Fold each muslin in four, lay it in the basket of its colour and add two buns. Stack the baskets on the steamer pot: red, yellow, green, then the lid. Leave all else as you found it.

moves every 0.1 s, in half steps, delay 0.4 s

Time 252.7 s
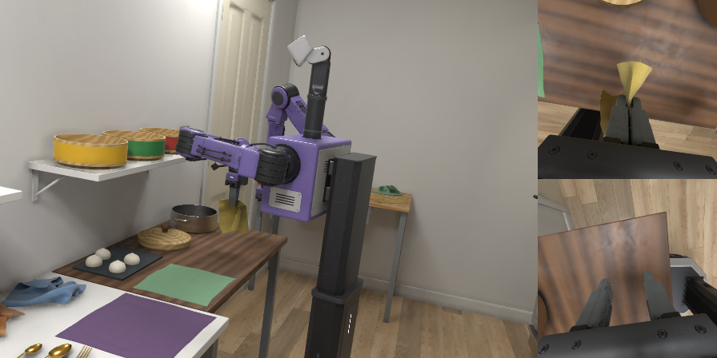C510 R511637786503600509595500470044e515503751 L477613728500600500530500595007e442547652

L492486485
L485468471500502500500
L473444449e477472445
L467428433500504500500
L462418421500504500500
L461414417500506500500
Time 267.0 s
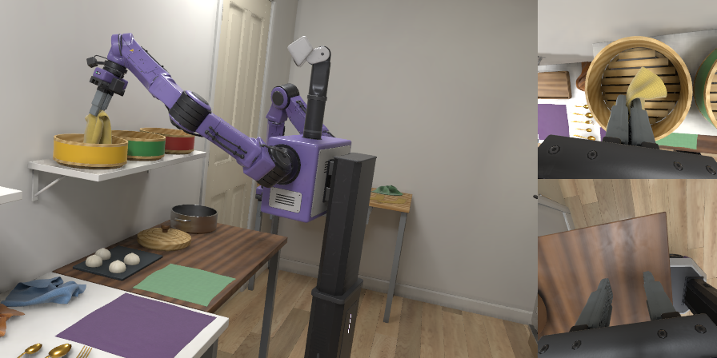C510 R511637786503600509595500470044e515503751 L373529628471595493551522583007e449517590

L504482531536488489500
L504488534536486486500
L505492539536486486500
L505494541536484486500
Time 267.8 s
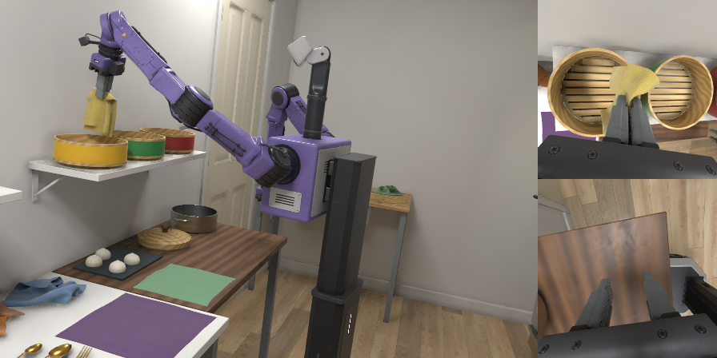C510 R510637786503600509595500470044e515503751 L374518638479593531543480588007e449515594

L510498556537496488500
L511502566537502488500
L512504573539508489500
L512504576539512489500e485534495
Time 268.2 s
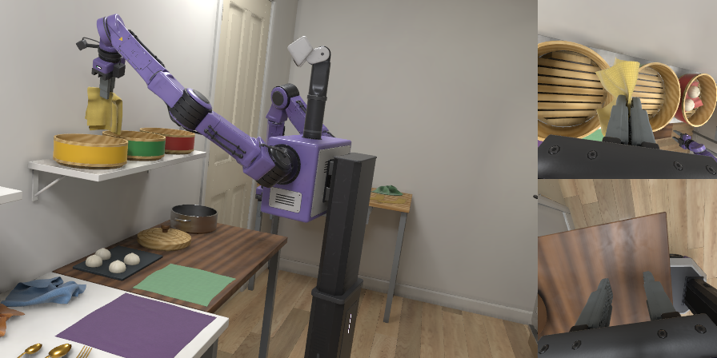C510 R511637786503600509595500470044e515503751 L375517647483585551532456584007e448518591

L513504574537512491500e483536496
L511502563533510492500
L510502547524506494500
L506500527516504497500
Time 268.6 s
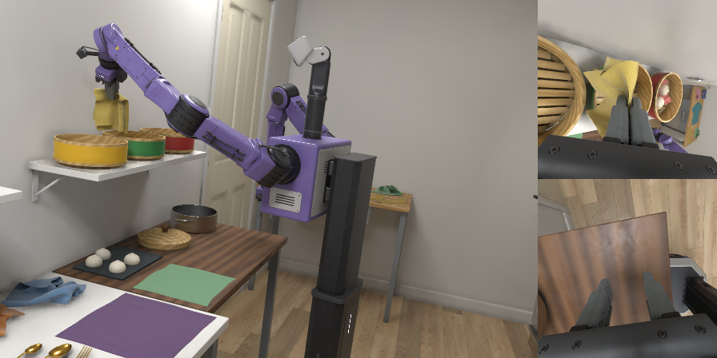C510 R511637786503600509595500470044e515503751 L377518657489574567530438573007e447521589

hold
hold
hold
hold
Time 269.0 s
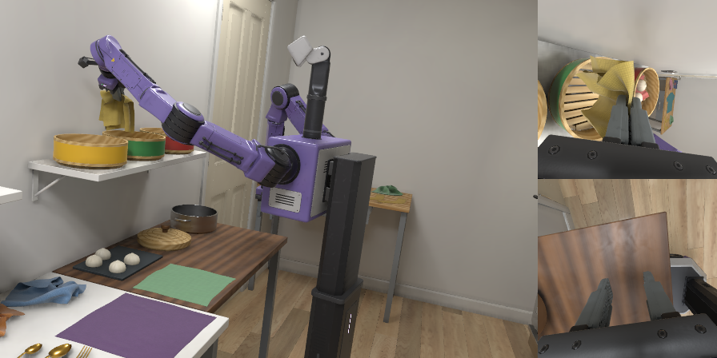C510 R510637786503600509595500470044e515503751 L378518668496561580530425559007e445526589

hold
hold
hold
hold
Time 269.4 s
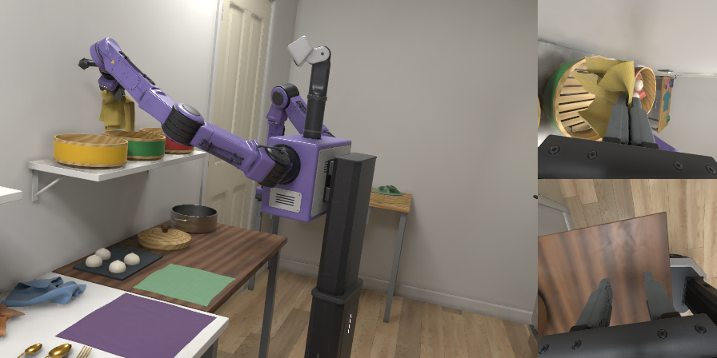C510 R511637786503600509595500470044e515503751 L378518669497559581530424557007e444527589

hold
hold
hold
hold
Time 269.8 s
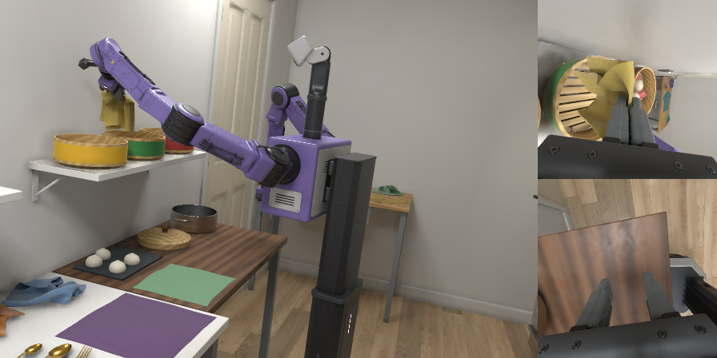C510 R511637786503600509595500470044e515503751 L378518669497559581530424557007e444527589

hold
hold
hold
hold
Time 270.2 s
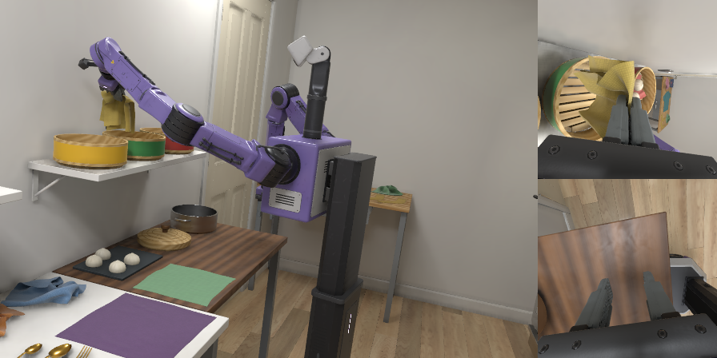C510 R511637786503600509595500470044e515503751 L378518669497559581530424557007e444527589

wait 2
L501510499
L500522497500500497500
L500538494502500496500
L498550491503500495500
L498556489503502495500
L495556483503502495500
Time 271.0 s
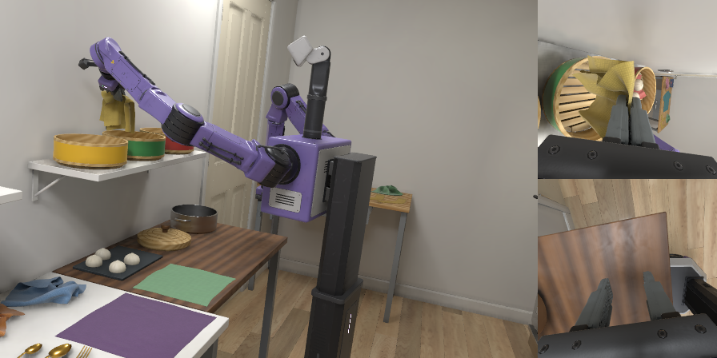C510 R511637786503600509595500470044e515503751 L379519669497559581531424557007e444527589

L497548479505502493500
L497542473503502492500
L496536469503500492500
L495532467503500492500
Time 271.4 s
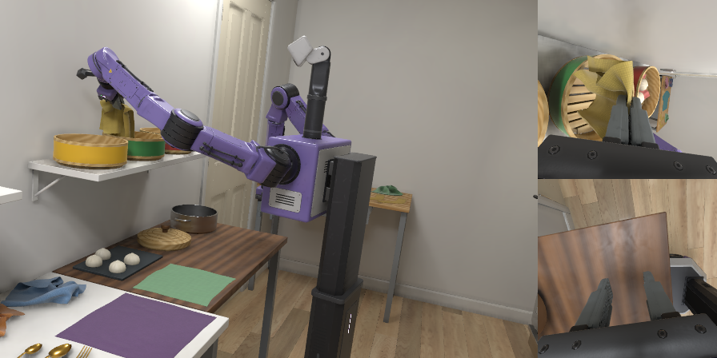C510 R511637786503600509595500470044e515503751 L378527667499558582529422556007e445531585

L495528464503500492500
L495526464503502492500
L494524460502502490500
L492522461502502490500
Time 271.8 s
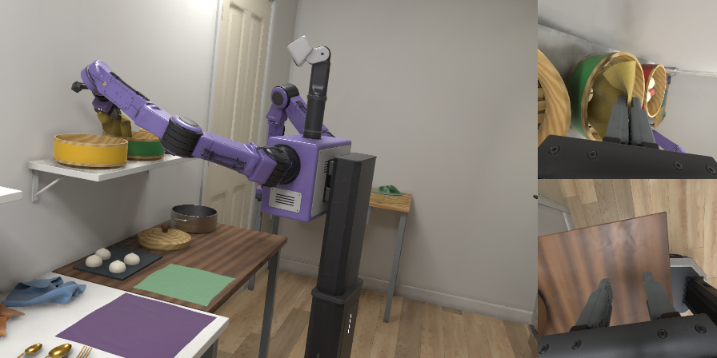C510 R511637786503600509595500470044e515503751 L378535663502556583526420554007e445535581

L494518460500500492500
L494516460499500493500
L494514457498500491500
L494512457498500491500
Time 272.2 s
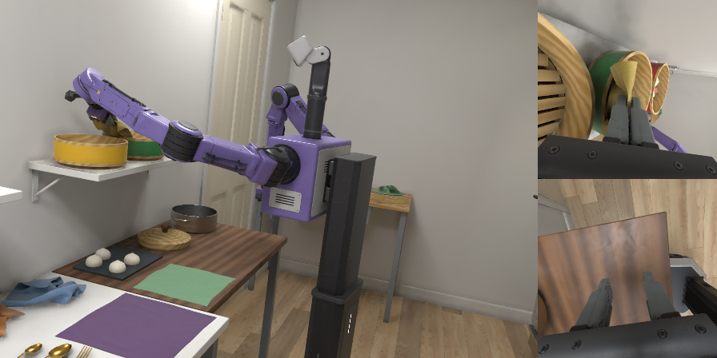C510 R511637786503600509595500470044e515503751 L377539657505554584522417552007e446537579

L494512457498500491500
L492512459498500491500
L493510466
L496506474499500496500
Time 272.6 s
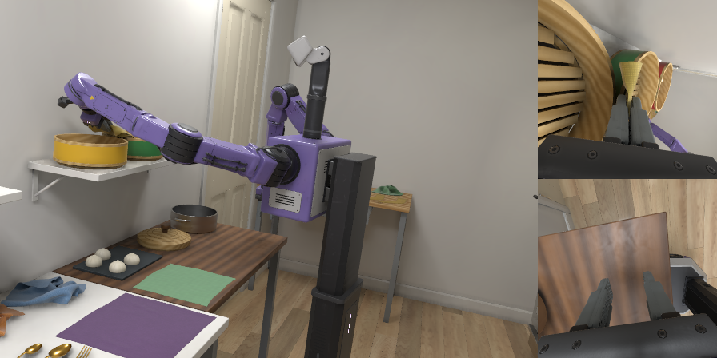C510 R511637786503600509595500470044e515503751 L375542650508554584517416552007e447538578

L498504486
hold
hold
hold
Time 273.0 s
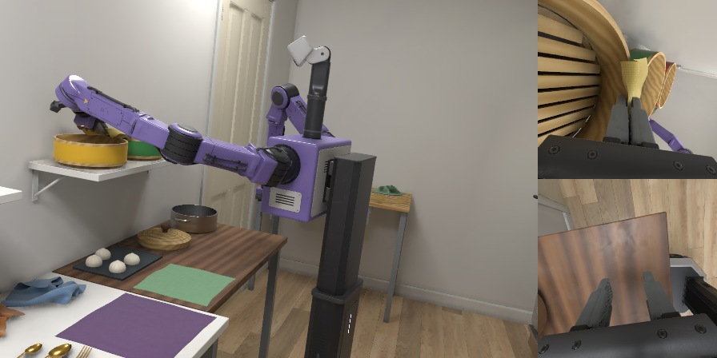C510 R511637786503600509595500470044e515503751 L374544642511554583513416553007e446539578

L500504494494500500500
L499508487490500501500
L497514479483500502500
L496518474479500503500
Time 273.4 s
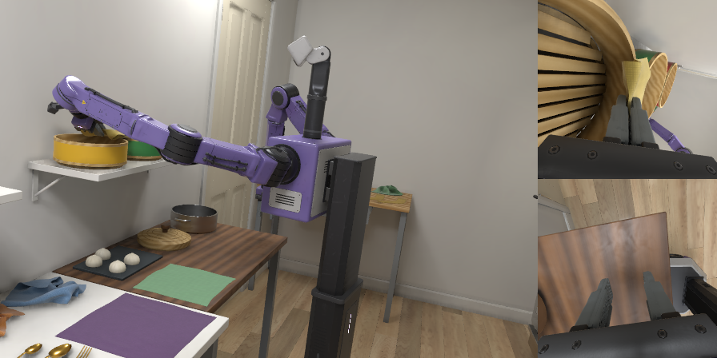C510 R511637786503600509595500470044e515503751 L374545640511554583512416553007e446539578

L495520470474500501500
L495520467474498501500
L495522467474500501500
L495522464476500503500
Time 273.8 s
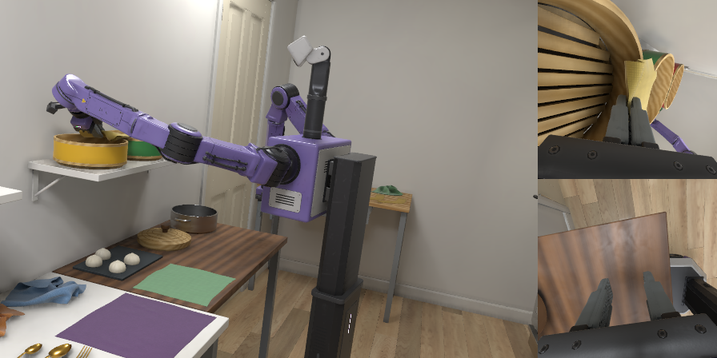C510 R511637786503600509595500470044e515503751 L373547638511560580513420558007e446538578

L495524464476500503500
L495526464474500501500
L495526467474500501500
L495526467474500501500
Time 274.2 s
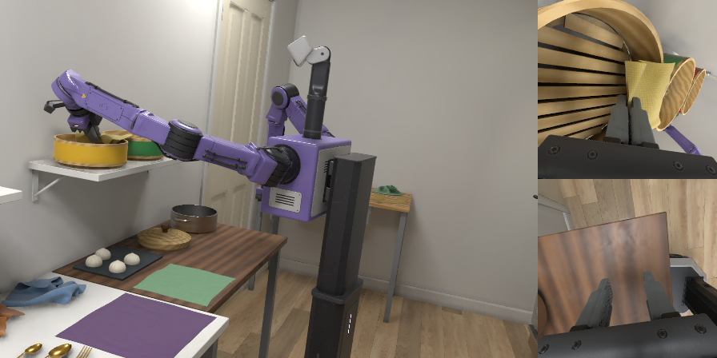C510 R511637786503600509595500470044e515503751 L372550632510571570513430570007e446536580

L495524467476500503500
L495522467474500504500
L496520471479500503500
L497514479484500503500
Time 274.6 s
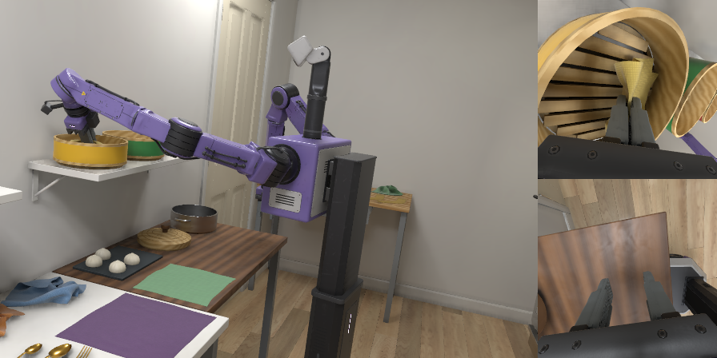C510 R511637786503600509595500470044e515503751 L371555626509581558514441580007e446535581

L498508489491500502500
hold
hold
hold
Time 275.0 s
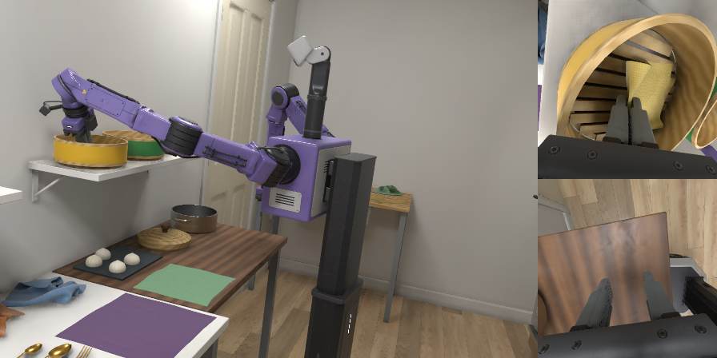C510 R511637786503600509595500470044e515503751 L371559621508588546515453587007e446534581

L497500497496500501500
L496500493493500501500
L493500490489500502500
L492498488486498502505e495498512
L493498490484500503500
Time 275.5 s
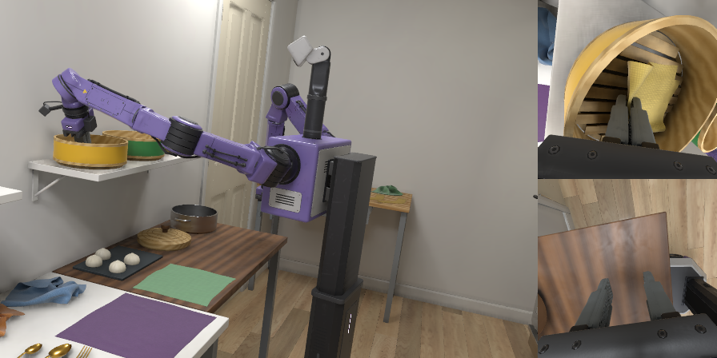C510 R511637786503600509595500470044e515503751 L370560620507590544515455588007e446534581

L495498491486500505503
L498498491486500505500
L498498491484500506504
L499496493484500506500
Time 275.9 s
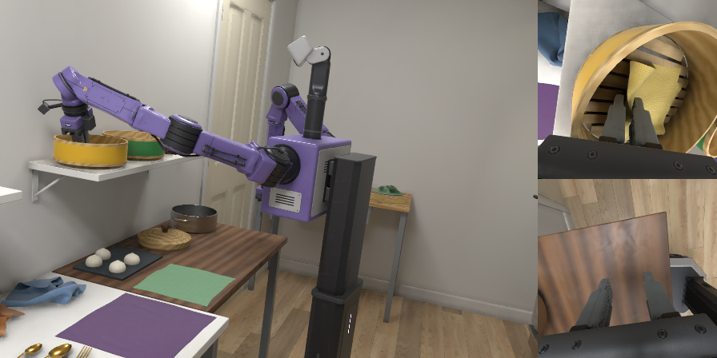C510 R510637786503600509595500470044e515503751 L369560618506592538515462591012e445533582

L499496493483500508503
L499496493483498508500
L499496493483498508500
L499496493486500505500
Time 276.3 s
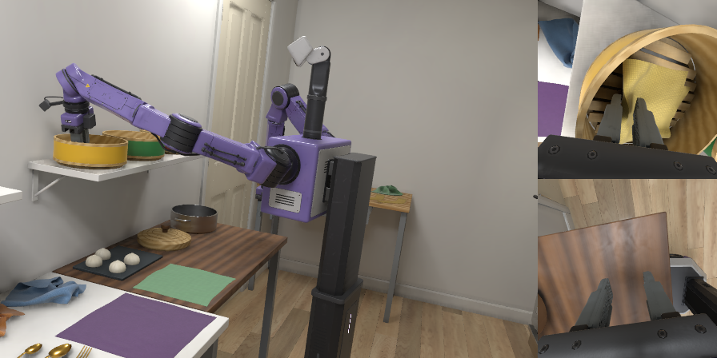C510 R511637786503600509595500470044e515504751 L368559616503596529517471594019e445533583

L500496494488500505500
hold
hold
hold
